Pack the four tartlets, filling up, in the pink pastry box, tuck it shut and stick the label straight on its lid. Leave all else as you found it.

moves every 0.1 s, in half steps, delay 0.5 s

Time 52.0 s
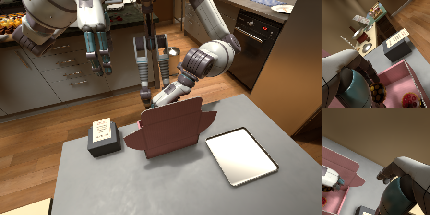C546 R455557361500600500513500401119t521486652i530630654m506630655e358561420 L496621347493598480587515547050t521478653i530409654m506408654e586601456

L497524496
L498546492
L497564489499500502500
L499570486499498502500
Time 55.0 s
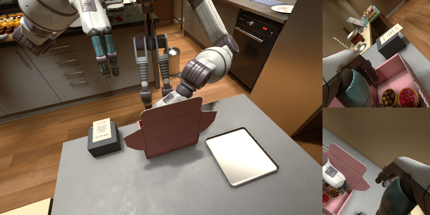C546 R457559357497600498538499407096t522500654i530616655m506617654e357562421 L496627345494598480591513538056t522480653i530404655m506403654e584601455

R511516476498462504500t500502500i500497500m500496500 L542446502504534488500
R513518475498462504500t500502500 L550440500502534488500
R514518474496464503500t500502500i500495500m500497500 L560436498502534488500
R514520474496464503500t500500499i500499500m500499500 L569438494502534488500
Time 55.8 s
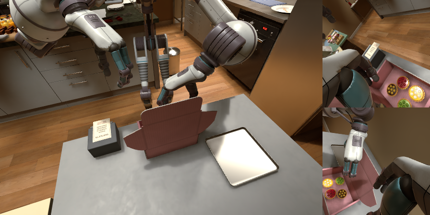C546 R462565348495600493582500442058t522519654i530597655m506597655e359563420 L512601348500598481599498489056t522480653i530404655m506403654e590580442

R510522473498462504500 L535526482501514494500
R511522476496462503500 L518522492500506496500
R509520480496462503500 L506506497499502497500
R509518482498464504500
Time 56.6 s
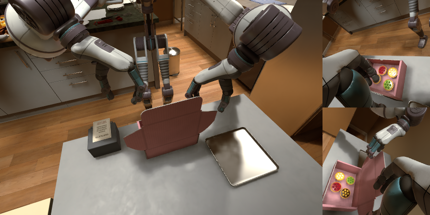C546 R467575336496599487600503494055t522520653i530596655m506596655e371564413 L536594342505598481587486453056t522480653i530404655m506403654e592566435

R505518487498462504500e536488483
R507518488498462504500e536486483
R505518487497464505500
R505520487497464505500
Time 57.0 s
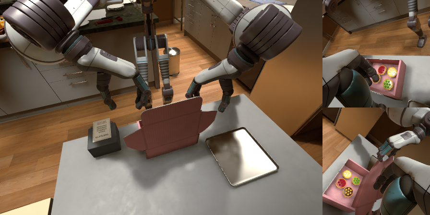C546 R469579332498599484597506522055t522520653i530596655m506596655e378562409 L536594342506598481587486453056t522480653i530404655m506403654e591566434

R505520487498462504500
R504522488498462504500
R504522488497464505500
R505524487497464505500
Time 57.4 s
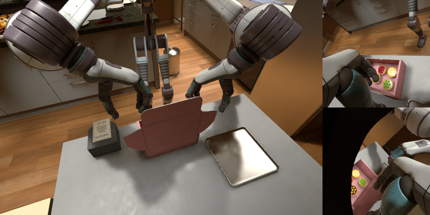C546 R470583329501598482587508549055t522520653i530596655m506596655e386560406 L536594342506598481587486453056t522480653i530404655m506403654e591566434

R504524488497466505500
R503526490498472504500
R502526492498480504500
R502518496499488502500
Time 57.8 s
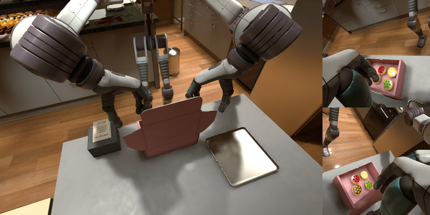C546 R471587326503598481570511571055t522520653i530596655m506596655e394557402 L536594342506598481587486453056t522480653i530404655m506403654e591566434

hold
hold
hold
R500514500 L500522500
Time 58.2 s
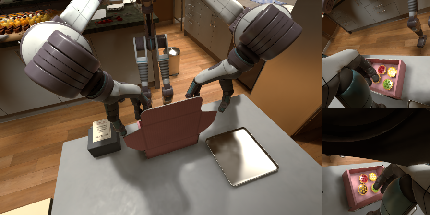C546 R472593323506598480550514585055t522520653i530596655m506596655e401554400 L536594342506598481587486453056t522480653i530404655m506403654e591566434

R502530501 L502540501
R504540502 L502534501
R502536501 L501514498
R500534500 L498522499
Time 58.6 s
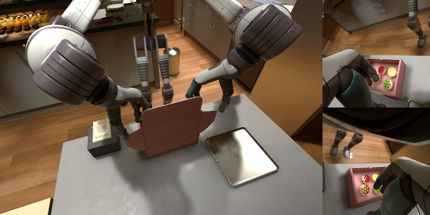C546 R472595323506598480545515588055t522520653i530596655m506596655e403554399 L536594342506598481587486453056t522480653i530404655m506403654e591566434

R499534502500502500500t500501500i500499500m500498500 L498540504500498500500t500498500i499502500m500502500
R503522504501512498500 L499532502499488502500t500497500m500501500
R504504502500522496500t500502500i500498500e477510508 L498508499497478505500t500499500i500501500m500501500
R504496502501528494500t500503500i500498500 L498496504498472508500t500499500i500501500
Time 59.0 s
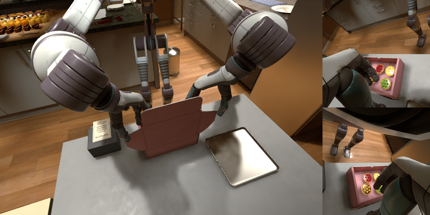C546 R472600323506598480546515588055t522520653i530596655m506596655e404557400 L536600342506598481587486453056t522480653i530404655m506403654e591568435

R500496504502532492500t500506499i500495499m500498499 L496496507498470508500t500495500i500503500m500502500e524514527
R498500508502532492500t499500500i500499500m500499500 L495500509498468508500t499498500m500503500
R497498510502532492500t500503500i500497500m500498500 L495498509496468507500t500497500m500501500
R499496511502534492500t500506499i500496499m500498500 L493496512496466507500t500494499i500504499m500503499
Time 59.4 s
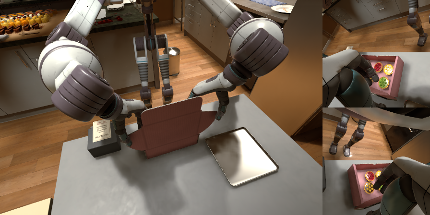C546 R473607323505598480549515586054t522521653i530595655m506595654e403561401 L536605342506598481589486457054t522479653i530405655m506405654e591571437

R501498514502536492500t501512498i500492499m500496499 L492498514498464508500t501489498i500507499m500504499
R502496517502536492500 L488498514497464510500t501489498
R505498516502536492500t502510498i500495499m500495499 L486498513495464509500t501490499i500505500m500505500
R508498515502536492500t502509499i500496500m500495500e459522526 L484498514495466509500t501492499i500504500
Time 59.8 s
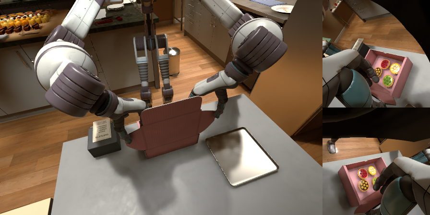C546 R473606324505598480567511573048t521525653i530592654m506593654e397564404 L535605343505598481597490477049t522476653i530408655m506406654e596575442

R511498517502532492500m500495499 L482498513496468507500t502492499m499505500
R510498519502526492500i500497500m499495499 L481498510497474505500t502492498i500504499m499504499
R512500520501522494500t501508499i500497499m499495499 L477500508497480505500t502492498i500504499m500504499
R514500516500516496500t501508499i500497499 L477500506497484505500t501492499
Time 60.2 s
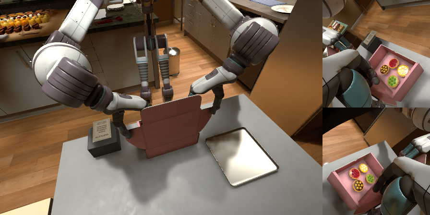C546 R473605327505598480584506554039t520529652i530585654m506592654e388570409 L533604346506598481600495503039t521470652i530414654m506408654e600579449

R518500514499510497500t501508499i500497500m500497501 L476498503498488504500m500502500
R517500511501508498500t501508498m500498500 L479500500501492503500t501493499i500501500
R516500509501508498500t501505499m500498500 L482500499499492502500t501496500i500500501
R515500506499506497500t501506499i500499500m500498500 L485500499499494502500t501495499i500501500m500501500
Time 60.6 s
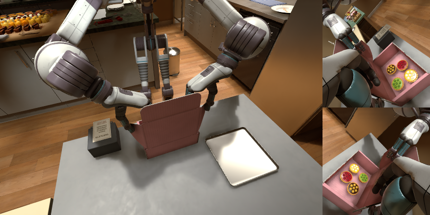C546 R475605331505598480594501533031t521533652i530581654m506587653e381574413 L530604348506598480596500526030t521466652i530418653m506414654e603584455

R513500505499504497500t501506499i500498500 L488500498499496502500t501494499i500502500m500501500
Rt501508499i500497500m500497500 L492500498500498500500t501492498i500504499m500503500
Ri500497500 Li500503500
R502500501500500500500t500507498i500497499m500497499 Li500502500m500503500
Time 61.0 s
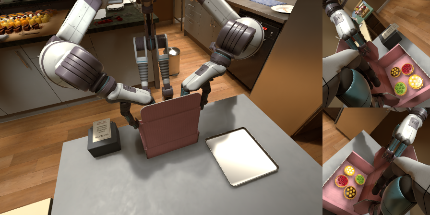C546 R478605334505598480597499523023t521537652i530578653m506583654e379577416 L526604349505598480593502536024t522463652i530421653m506417653e602586457

Rt500504499i500499500m500498500 Lt500497499i500500501m500501500
Rt500506499i500498500m500498500 Lt500495499i500501500m500501500
Lt500495499
Rt501507499i500497500m500498500 Lt500493499i500502499m500502500
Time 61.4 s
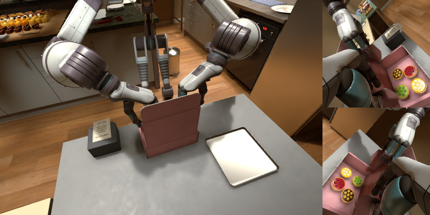C546 R480605335506598480598498519019t522539652i530576653m506581654e379578416 L524604349505598480592503540020t522461652i529423653m506418653e601587457

Rt501507498i500497499m500498500 Li500502500m500502500
Rt501507498i500497499m500497500 Li500502500m500502500
Rt501507498 Lt500494499i500502500m500502500
Li500502500m500502500
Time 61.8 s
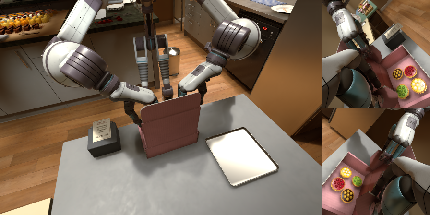C546 R480605335506598480598498519014t522541652i529574653m506578653e379578416 L524604349505598480592503540016t522459651i529425653m506421653e601587456

Ri500499500m500499500 Lt500494499i500502500m500502500
Rt500506499m500499500 Lt501494499i500502500m500502500
Ri500498500 Lt501494499i500503500m500502500
Rm500499500 Lt501494499m500502500
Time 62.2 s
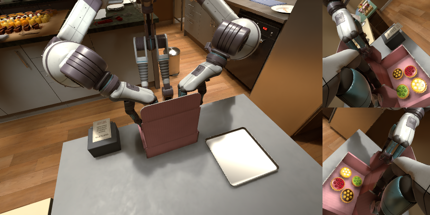C546 R480605334506598480598498519008t522544652i529570652m506575653e379578416 L524604349505598480592503540011t522457651i529427653m506423653e601587456

Rt501507498i500497500m500498500 Lt500493498i500503499m500502500
Lm500503500
Rt501508498 Li500503499
Ri500497499m500499500 Lt501493498
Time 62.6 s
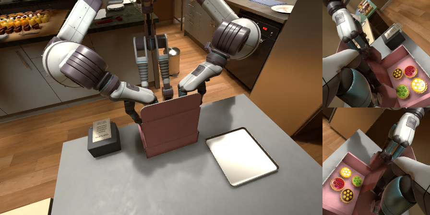C546 R480605334506598480598498519006t522545651i529569652m506574653e379578416 L524604349505598480592503540007t522455652i529429653m506425653e601587456

Rm500499500
Rt501509498i500496499m500498500 Lm500501500
Lt501492498
R501502503t501510497i500495499 L497500501498500499500t501491497i500504499
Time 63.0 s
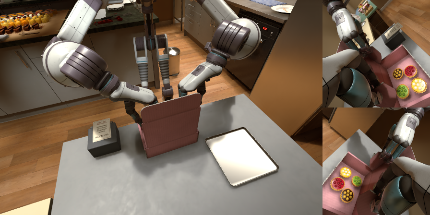C546 R480605335506598480598498519004t522546652i529568653m506572653e379578416 L524604349505598480592503540003t522453652i529431653m506428653e601587456

R498506512492498498500t501511496i500495498m500499499 L494504511490500497500t501490497m500501499
R495510522482498495500t501512496i500493498m500498499 L491508520482502495500t501490497i500505499
R493512526479498493500 L490508527479502493500m500501500e522510535
R496508525479498493500 L489506524479500493500m500501500
R495510522479498493500 L490508522480500494500t500489496i500505498
R498516521480498494500 L491512520480502494500t500488496m500501500
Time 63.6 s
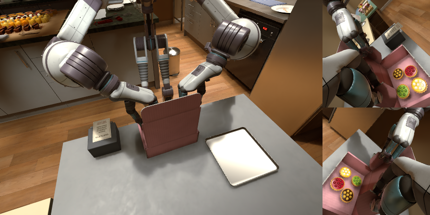C546 R480605335506598480598498519002t522546652i530568653m506570653e379578416 L524604349505598480592503540002t522453652i529431653m506430653e601587457

R496516520480498494500t502513496 L491512520479502493500
R496518520478498495500 L491512520479500493500
R496520520478498495500 L491514520479500493500
R496522520479498493500 L490516519480500491500
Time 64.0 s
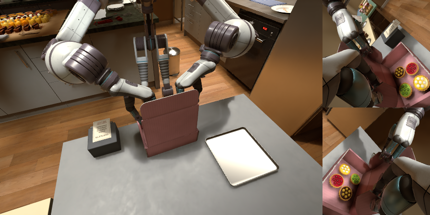C546 R479606338510594467598496520001t522546652i530567653m506568652e372583423 L522605352510594466592505540001t522453652i530432653m506431653e605589463

R497522519480498494500 L491516518480502491500
R496524516480498494500 L491516518480502494500
R496526516480498494500 L492518519480502494500
R496528516480498496500 L492518519480500491500
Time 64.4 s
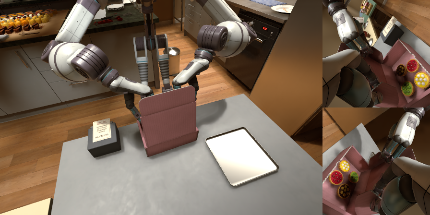C546 R478608342514587453598495520001t522546652i530567654m506568652e365587431 L521607356514587453592506539001t522453652i530432653m506432653e608593471

R497528514480498496500 L491518516480500491500
R497528514480498494500 L491520513480502494500
R498530512480498494500 L492520514480502494500
R498530512478498495500 L492520514480502491500
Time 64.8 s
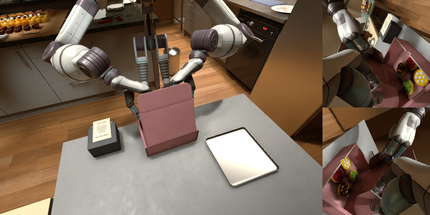C546 R477611346518579441597493522001t522546652i530567654m506568652e359591439 L520610360518579441592508538001t522453652i530432653m506432653e609597478

R498530512478500495500 L492520514480500491500
R499532511480500494500 L493520512479500493500
R499532511480498494500 L492520511479502493500i500506498
R497532510480498496500 L493522510480502491500
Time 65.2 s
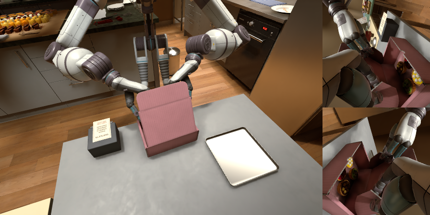C546 R476614349522569431597492523000t522546652i530567654m506568652e354595448 L519614363522569431592509538001t522453652i530432653m506432653e609602487

R498532508480500496500 L493522510480500491500
R500532509480500494500 L494524511479500493500
R500532509480500494500 L493524510479500493500
R501532507480500496500 L494524508480500491500
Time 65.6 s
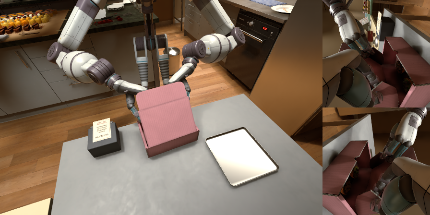C546 R475618351525557422597491524000t521546652i530567654m506568652e351599456 L518617366525557422593510536001t523453652i530431653m506432653e607608495

R501536507476498494500 L494526508478500490500
R499538506476498494500t502509497i500496498 L494528506477502492500t499491498i500505499
R498528504486500497500t501503499i500499499 L495520504483502493500t500497499i500502499
R502514501494500499500t500499500i500501500 L497508501493500496500t500501500i500500499
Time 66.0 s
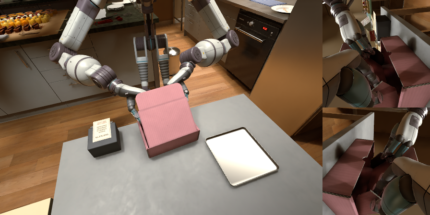C546 R475622353527544414596490525000t521547652i530567654m506568652e348602463 L518622367527544415593510535001t523453652i530431654m506432653e602615505

Rm500501500 Li500499499m500499500
Ri500501500m500502500 Lt500500499m500498500
Rt500499500i500502500 Li500498500
Rt500496500i500506501m500505501 Lt499503500i500496501m500495501
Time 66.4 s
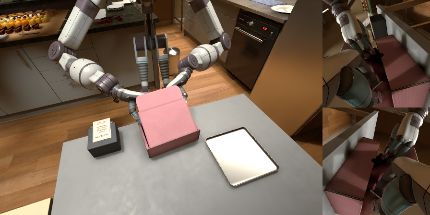C546 R474627354529528409596489527001t521546652i530567654m506568652e345601466 L517626369529529409594511533002t523453652i530431654m506432653e595622516

Ri500507501m500506501 Lt499504501i500495501m500495501
Rt500496501m500505502 Lt499504501i500496501m500495501
Rm500503501 Lt499503501
Ri500501500m500502501 Li500499501
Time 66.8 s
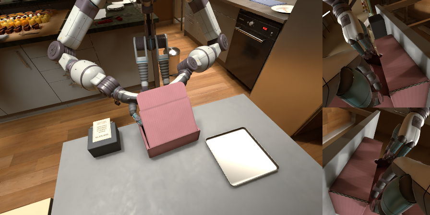C546 R474629355530526408595489528003t521545653i530568653m506568652e345601466 L517627369529526408594511533004t523455653i530430653m506431653e593624518

Lt499501500
Li500499500
hold
hold
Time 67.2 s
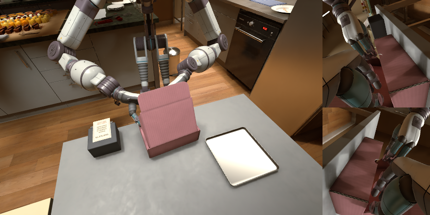C546 R474629354530526408595489528013t521541653i530575654m506574653e345601466 L517627369529526408594511533012t523458653i530425654m506426654e593624518

R482490513502500501500 L500488516503502495500t500502500i500498500m500498500
R460480524505500503500 L499476531507506490500t500503500i500497500m500496500
R433470512516500509500 L496464537511512483500
R417468485527498512500 L493462535516514479500
R424472450534498513500 L494460524518516475500
R443482429537498515500 L494464520520518475500
R473486415539498516500 L493464517521518473500
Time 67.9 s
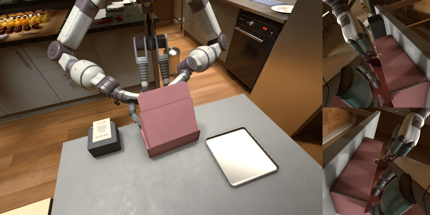C546 R473629355529526408596489528016t521540654i530576654m506576654e344600467 L517627370529527408594509532016t521460653i530423654m506424654e594623517

R496480410537500515500 L493462517521518473500
R517480405537500515500 L492460514520518475500
R531482401536500517500 L492458511520516475500
R547488405537498515500 L491460509521516473500
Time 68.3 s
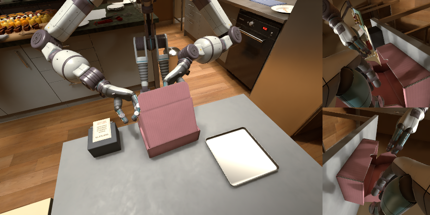C546 R458623354527543414596492527016t521540654i530576654m506576654e332582463 L515618377524531408597492523022t521463653i530421654m506421654e610608508

R557492415537498515500 L489458508521518473500
R567498434537498515500 L487454507520518475500
R577504453537498515500 L485450503520516475500
R587518477535498514500 L482446499521516473500
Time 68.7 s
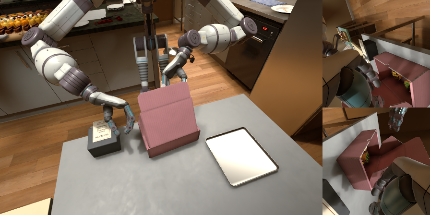C546 R455621335522567429596496526016t521540654i530576654m506576654e341576445 L513610381520539410595471508022t521463653i530421654m506421654e619593492

R596526495535496514500e628476435 L478440490521518473500
R600536513534494513500e626480447 L474434477520518475500
R601536523532494513500e626488459 L471430464520516475500
R598546530532494513500e627494470 L475442462521516473500
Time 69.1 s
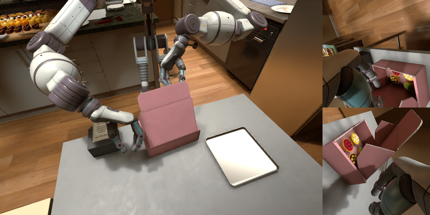C546 R466620318515586451596499528016t521540654i530576654m506576654e364573422 L511602383517548414588453491022t521463653i530421654m506420654e620581476

R591546529528496511500 L480458462520516472500
R569542523522496510500 L487472466519516474500
R548538517515498506500 L491480470519516474500
R525522509507500504500 L493488471519516474500
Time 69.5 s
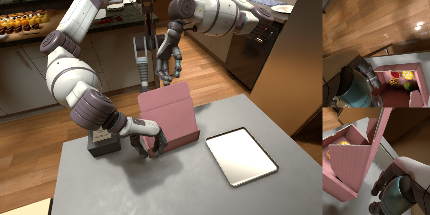C546 R486626317508597476595500531016t521540654i530576654m506576654e392569407 L506590382516556419575440473022t521463653i530421654m506420654e613570457

R507508504 L492492473519516474500
L493496471519516474500e458446455
L495500470516514475500e465436459
L502506471513510480500e473450470
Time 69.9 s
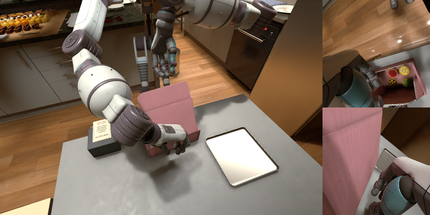C546 R504635324501600497594500535016t521540654i530576654m506576654e418568402 L502581375518564425558432455022t521463653i530421654m506420654e602559440

R502502501 L504512475509508487500e481464481
L504508484504504493500e491476491
L501502494
hold
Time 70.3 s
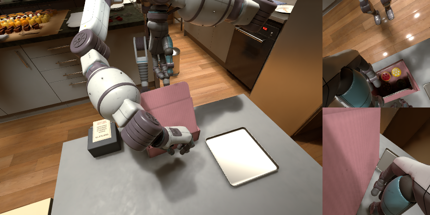C546 R507638325499600500594501535016t521540654i530576654m506576654e423568402 L501579370521570432538430439022t521463653i530421654m506420654e593550429

hold
hold
Re495486493
Re492472489
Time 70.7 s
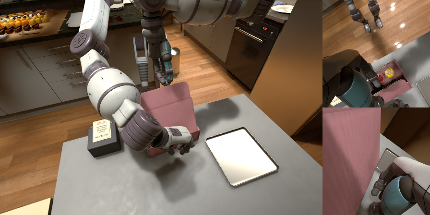C546 R507638325499600500594501535016t521540654i530576654m506576654e423568402 L501580365525572436526431433022t521463653i530421654m506420654e588541425

Re491466486
Re493464487
Re495466488
Re497466489
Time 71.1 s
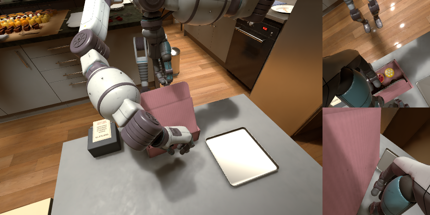C546 R507638325499600500594501535016t521540654i530576654m506576654e423568402 L501581365525572436526431433022t521463653i530421654m506420654e588541425

Re499466488
R500500500e501466489
Re503466490
Re505466491
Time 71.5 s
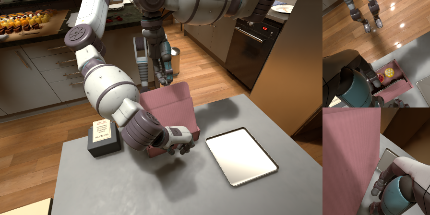C546 R507639325499600500594501535016t521540654i530576654m506576654e422562400 L501581365525572436526431433022t521463653i530421654m506420654e588542425

Re506474494
hold
hold
hold
